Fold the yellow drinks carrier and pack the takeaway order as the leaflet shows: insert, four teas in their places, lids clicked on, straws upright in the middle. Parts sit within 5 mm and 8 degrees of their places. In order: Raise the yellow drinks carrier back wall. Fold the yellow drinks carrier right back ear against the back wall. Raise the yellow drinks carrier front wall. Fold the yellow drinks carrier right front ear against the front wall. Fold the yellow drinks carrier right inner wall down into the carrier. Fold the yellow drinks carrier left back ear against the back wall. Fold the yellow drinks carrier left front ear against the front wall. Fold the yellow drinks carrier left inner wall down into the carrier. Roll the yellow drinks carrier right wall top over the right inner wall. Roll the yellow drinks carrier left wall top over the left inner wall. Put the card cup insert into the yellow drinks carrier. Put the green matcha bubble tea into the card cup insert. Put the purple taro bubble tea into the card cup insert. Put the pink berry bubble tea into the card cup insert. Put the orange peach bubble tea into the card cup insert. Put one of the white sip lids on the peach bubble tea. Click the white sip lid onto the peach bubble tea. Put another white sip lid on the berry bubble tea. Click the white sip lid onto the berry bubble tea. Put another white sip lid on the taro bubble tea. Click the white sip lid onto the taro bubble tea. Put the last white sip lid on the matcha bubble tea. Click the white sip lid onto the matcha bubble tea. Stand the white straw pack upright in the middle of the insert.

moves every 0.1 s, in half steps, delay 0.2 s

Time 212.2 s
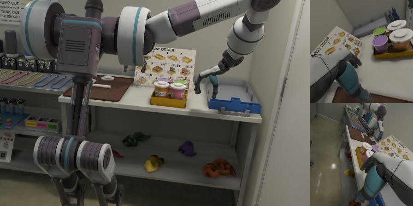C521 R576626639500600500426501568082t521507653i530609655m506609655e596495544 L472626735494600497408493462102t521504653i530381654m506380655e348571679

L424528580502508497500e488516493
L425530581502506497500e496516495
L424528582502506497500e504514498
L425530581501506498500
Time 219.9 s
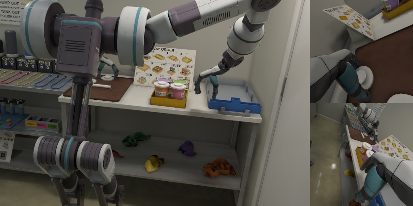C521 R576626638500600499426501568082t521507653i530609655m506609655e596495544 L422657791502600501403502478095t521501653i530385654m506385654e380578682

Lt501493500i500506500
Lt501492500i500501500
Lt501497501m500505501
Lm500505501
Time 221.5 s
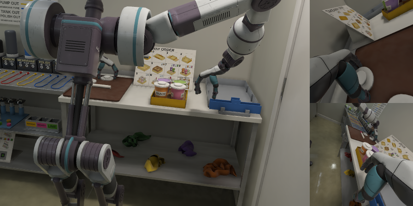C521 R576626638500600500426501568082t521507653i530609655m506609655e596495544 L422657792502600501403502478091t521502652i530391654m506391654e382578683

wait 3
Lt500494501i500503500m500501500
Lt500490501i500505500m500502500
Lt501488501i500506500m500503500
hold
Lm500504500
hold
hold
L498508499
L498506499
hold
hold
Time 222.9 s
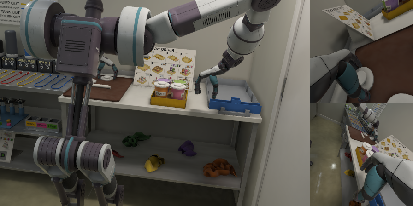C521 R576626638500600500426501568082t521507653i530609655m506609655e596495544 L422657792502600501403502478088t521500653i530392654m506390654e381578683

L500506500
hold
hold
hold
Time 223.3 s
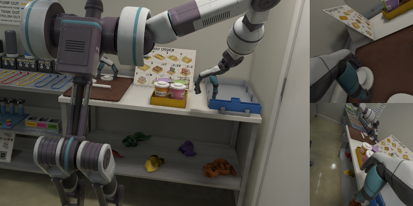C521 R576626638500600500426501568082t521507653i530609655m506609655e596495544 L421657792502600501403502478087t521499653i530392654m505391654e380578682

L500504500
L500502500
hold
hold
hold
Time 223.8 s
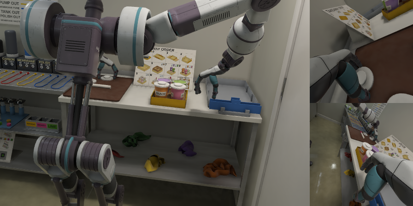C521 R576626638500600499426501568082t521507653i530609655m506609655e596495544 L422657792502600501403502478087t521499653i530392654m506391654e380578682

hold
L500502500
hold
hold
L500500500
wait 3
L500498500t499491501i500506500m501504500
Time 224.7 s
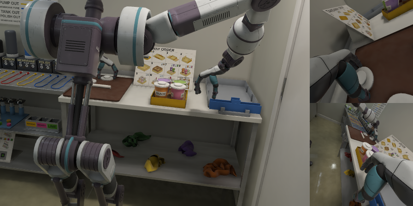C521 R576626639500600499426501568082t521507653i530609655m506609655e596495544 L421657792502600501403502478087t521499653i530392654m506391654e379578682

L500496500
L500496500
L498498499
L498498499
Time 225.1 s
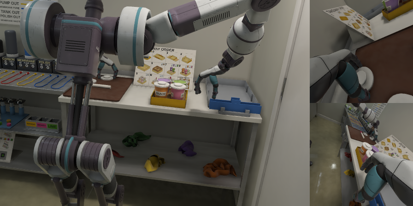C521 R576626639500600499426501568082t521507653i530609655m506609655e596495544 L422656792502600501403502478087t521499653i530393654m506391654e379578682

hold
L500500500
hold
hold
L500498500t501490501m500503500
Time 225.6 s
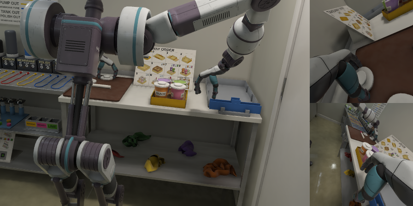C521 R576626639500600499426501568082t521507653i530609655m506609655e596495544 L421656792502600501403502478087t521499653i530393654m506391654e377579682

L500494500
L500490500
L500488500
L500486500
L500486500e486490503
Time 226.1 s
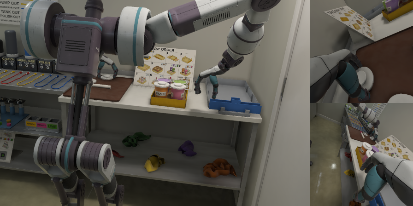C521 R576626639500600499426501568082t521507653i530609655m506609655e596495544 L421655792502600501403502478086t521499653i530393654m506391654e376579682

L500490500
hold
hold
hold
